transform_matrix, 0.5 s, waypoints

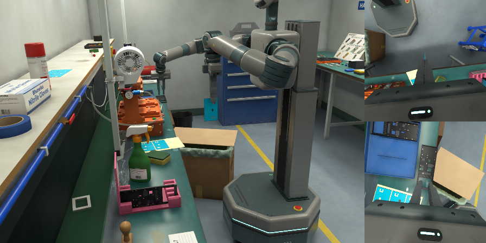R 618 -509 69, 0 -31 -95, -100 1 0, 20. L 440 336 237, 0 0 -100, 0 100 0, 0. Base. Camera 746 1708 632, -11 -94 -33, -99 13 -3
right matrix: -0.006 -1.000 0.000 0.618 -0.951 0.006 -0.310 -0.509 0.310 -0.002 -0.951 0.069; gripper: 0.020
left matrix: -1.000 -0.003 -0.004 0.440 -0.003 1.000 0.001 0.336 0.004 0.001 -1.000 0.237; gripper: 0.000
base: 0.000 0.000 0.000

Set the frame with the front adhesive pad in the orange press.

right matrix: -0.009 -1.000 -0.003 0.619 -0.951 0.009 -0.309 -0.507 0.309 0.000 -0.951 0.042
left matrix: -1.000 -0.003 -0.004 0.440 -0.003 1.000 0.002 0.336 0.004 0.002 -1.000 0.237
